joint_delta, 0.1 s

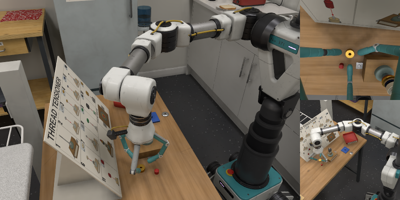R joints 96 9 -92 56 -89 88 -5, 662 50 5, 0 0 -100, -61 -79 0, 42, tips 0 -29 168, 23 14 168, -24 13 168. Torso joints 272. Camera 867 518 640, -36 -73 -58, -90 44 1

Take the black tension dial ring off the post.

R545500518499522547499501t500501500i500500500m500500500
